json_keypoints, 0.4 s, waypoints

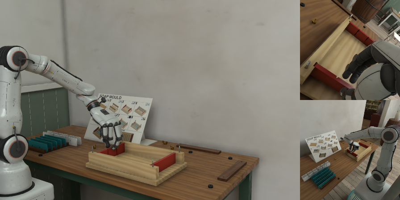R 496 -163 86, -1 -2 -100, 0 -100 2, 21, tips 21 45 177, 34 87 178, 9 88 178, -14 57 91, -30 55 83. Base. Camera -674 -1200 558, 81 56 -16, 56 -83 -2
{"arm": {"points": [496.3, -159.9, 205.8, 495.7, -142.2, 85.3, 495.6, -183.3, 86.3], "thumb": [21.4, 45.1, 176.6], "index": [33.7, 87.3, 178.3], "middle": [8.8, 87.7, 178.4], "ring": [-13.9, 57.2, 90.7], "little": [-30.4, 55.4, 83.4]}, "base": [0.0, 0.0, 0.000]}

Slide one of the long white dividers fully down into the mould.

{"arm": {"points": [508.6, -107.1, 249.9, 505.4, -96.7, 129.7, 510.2, -122.9, 130.3], "thumb": [21.7, 56.1, 174.3], "index": [32.5, 81.4, 177.2], "middle": [8.8, 80.8, 176.1], "ring": [-13.9, 57.4, 91.9], "little": [-29.5, 55.6, 83.1]}, "base": [0.0, 0.1, 0.000]}
